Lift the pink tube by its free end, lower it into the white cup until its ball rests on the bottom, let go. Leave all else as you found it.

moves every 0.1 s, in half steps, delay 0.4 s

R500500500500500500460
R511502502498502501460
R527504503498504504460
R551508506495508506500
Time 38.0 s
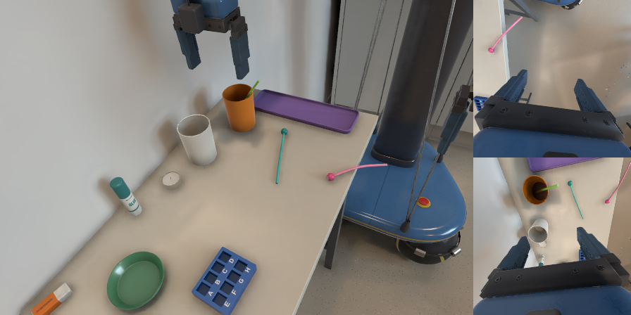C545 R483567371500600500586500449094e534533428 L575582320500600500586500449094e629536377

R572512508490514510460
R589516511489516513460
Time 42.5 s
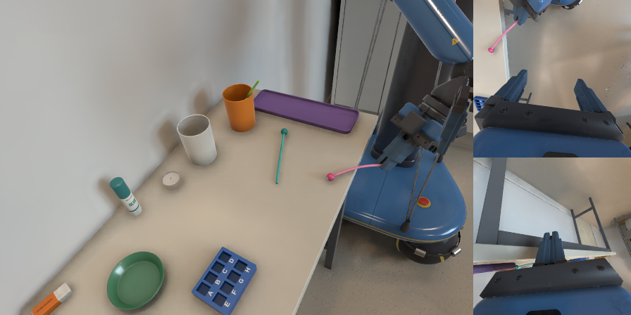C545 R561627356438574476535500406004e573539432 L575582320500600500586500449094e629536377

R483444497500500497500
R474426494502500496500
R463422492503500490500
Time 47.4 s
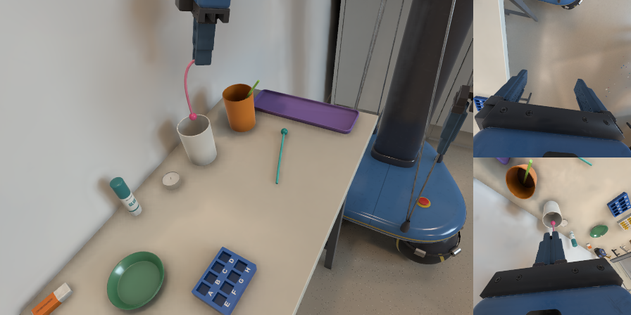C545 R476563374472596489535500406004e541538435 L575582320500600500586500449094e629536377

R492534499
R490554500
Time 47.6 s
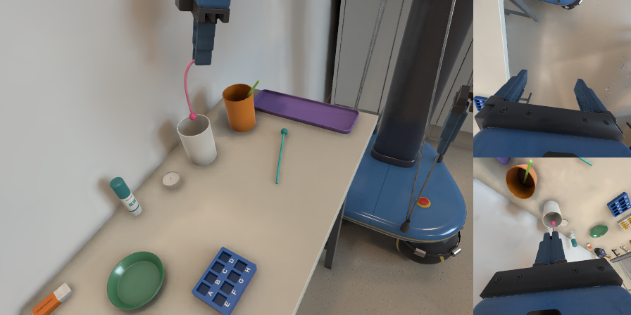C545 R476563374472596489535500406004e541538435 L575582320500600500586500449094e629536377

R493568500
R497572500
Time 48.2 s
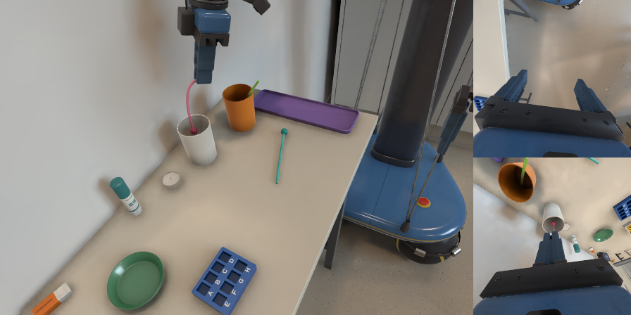C545 R474575374473596490535500406004e542539437 L575582320500600500586500449094e629536377

R501522502
R501510502
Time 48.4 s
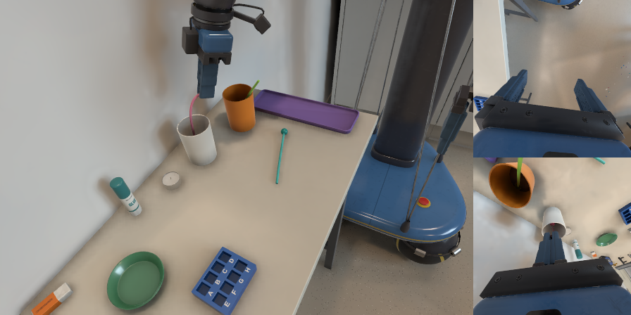C545 R474585374473596490535500406004e544539439 L575582320500600500586500449094e629536377

hold
hold
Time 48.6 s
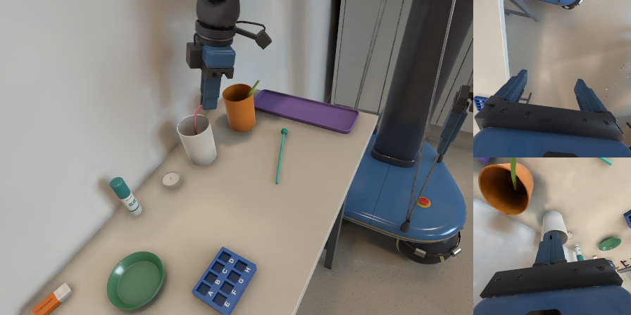C545 R474589374472596490535500406004e544540439 L575582320500600500586500449094e629536377

hold
hold
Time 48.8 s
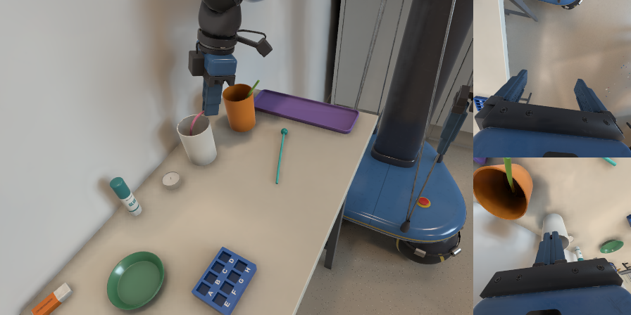C545 R474592374472596489535500406004e544540439 L575582320500600500586500449094e629536377

hold
hold
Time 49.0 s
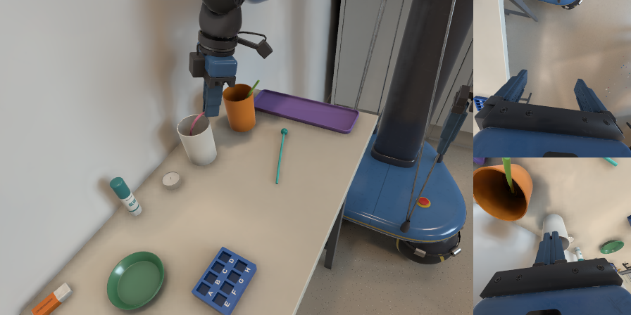C545 R474592374472595489535500406004e544540439 L575582320500600500586500449094e629536377

R500498500500500500536
hold
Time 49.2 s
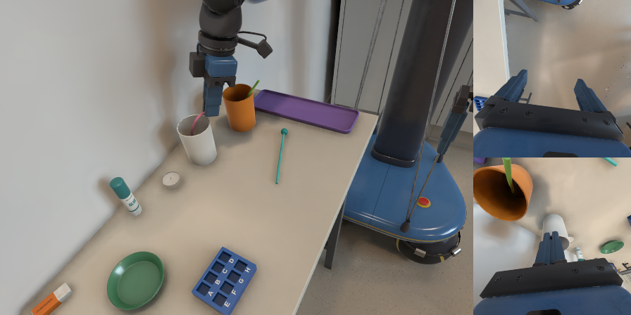C545 R474592374472596489535500406004e544540439 L575582320500600500586500449094e629536377

hold
R500500500
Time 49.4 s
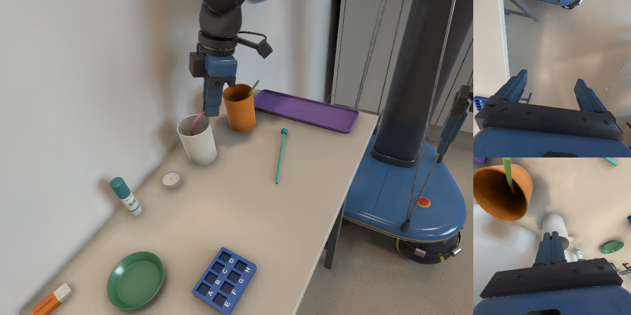C545 R474592374472596489535500406004e544540439 L575582320500600500586500449094e629536377

hold
hold
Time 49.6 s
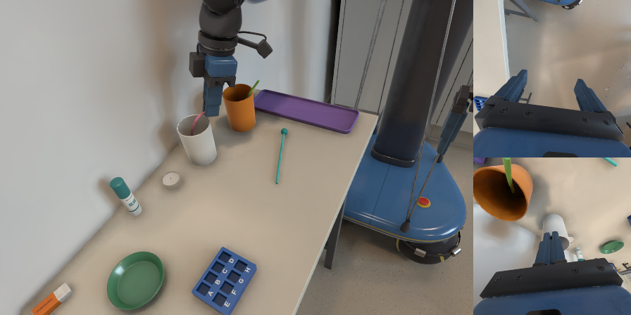C545 R474592374472596489535500406004e544540439 L575582320500600500586500449094e629536377

hold
hold
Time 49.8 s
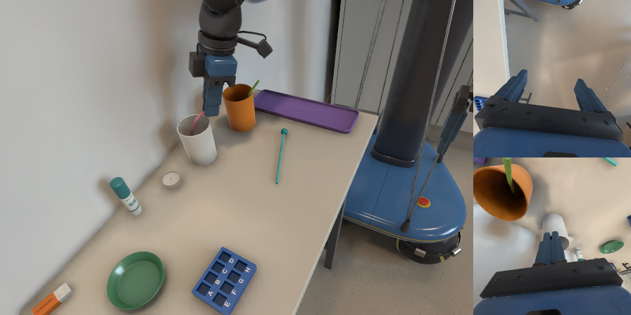C545 R474592374472596489535500406004e544540439 L575582320500600500586500449094e629536377

R502492499
R503480500
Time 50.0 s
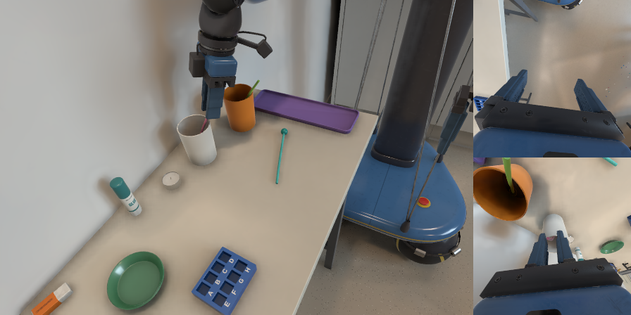C545 R474592374472596489535500406028e544540439 L575582320500600500586500449094e629536377

R504460502
R505442504
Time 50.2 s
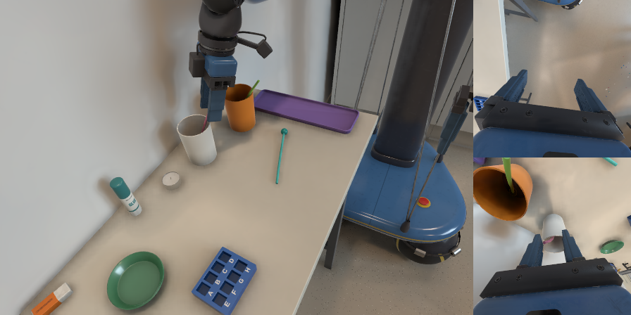C545 R474592374472596489535500406040e544540439 L575582320500600500586500449094e629536377

R507428503
R507422503
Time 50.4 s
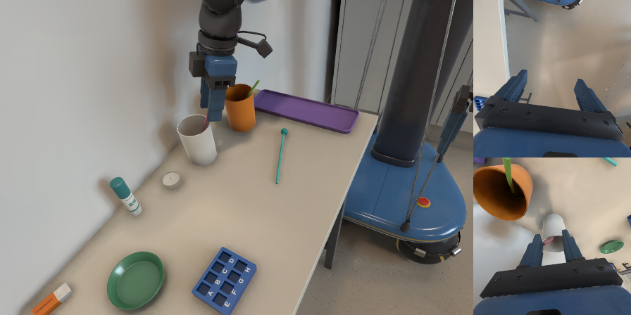C545 R474591374472596489535500406040e544540439 L575582320500600500586500449094e629536377

R506430501
R506446501
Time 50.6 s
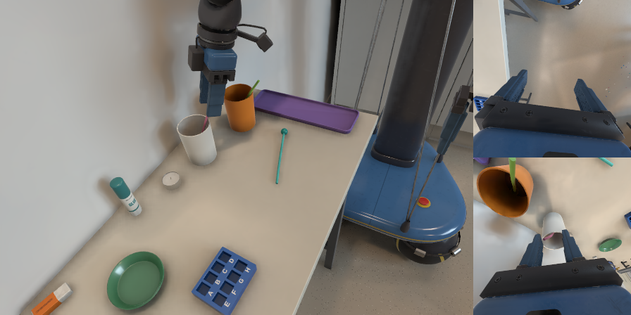C545 R475586374472595489535500406040e544540439 L575582320500600500586500449094e629536377

R503466500
R501486502
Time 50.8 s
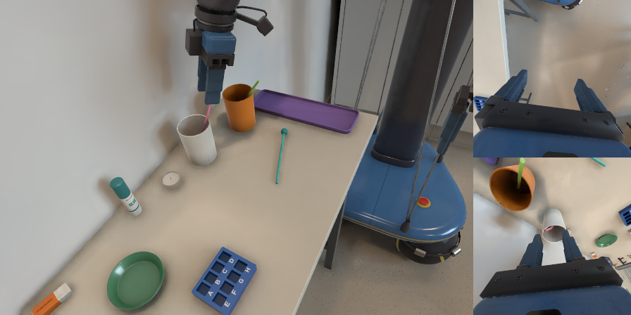C545 R476580374472595489535500406040e544540439 L575582320500600500586500449094e629536377

hold
R500500500
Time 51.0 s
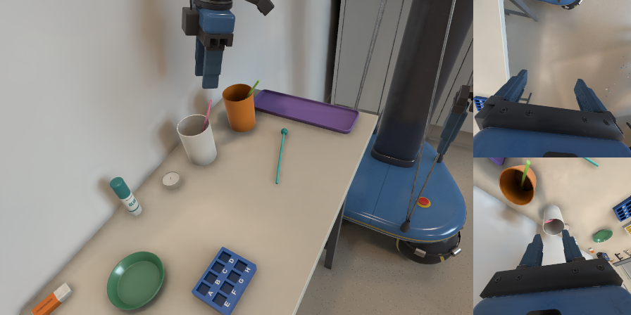C545 R476572374472595489535500406040e543539438 L575582320500600500586500449094e629536377

hold
hold
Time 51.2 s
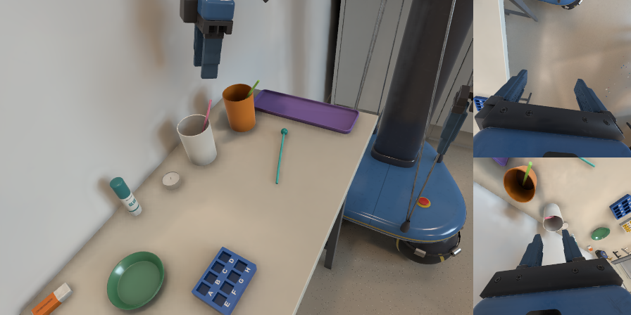C545 R477568374472595489535500406040e543539437 L575582320500600500586500449094e629536377

hold
hold
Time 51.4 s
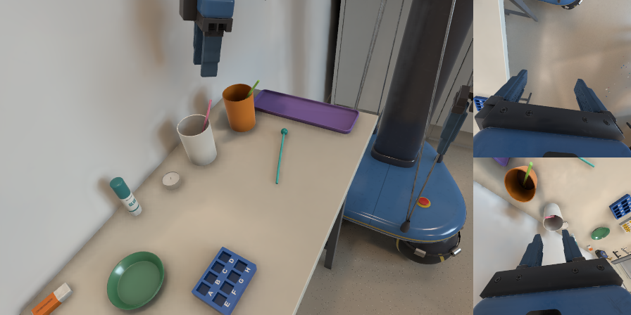C545 R477567375472596489535500406040e543539437 L575582320500600500586500449094e629536377

hold
hold
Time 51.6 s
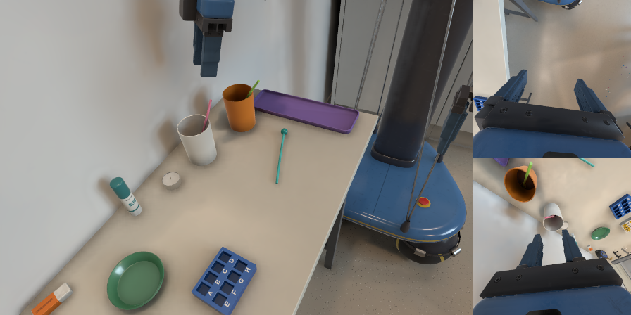C545 R477567375472596489535500406040e543539437 L575582320500600500586500449094e629536377

hold
hold
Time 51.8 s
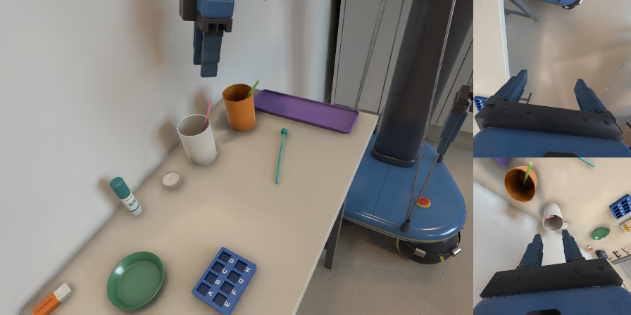C545 R477567374472596489535500406040e543539437 L575582320500600500586500449094e629536377

hold
hold
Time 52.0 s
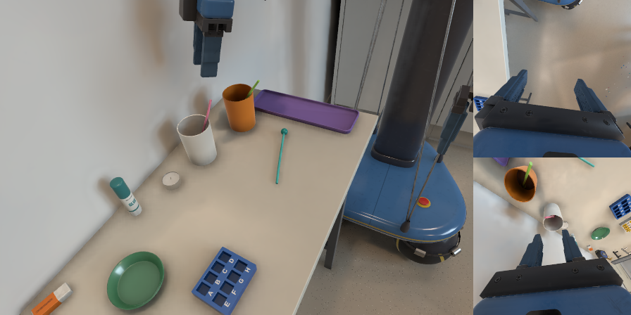C545 R477567374472596489535500406040e543539437 L575582320500600500586500449094e629536377

done
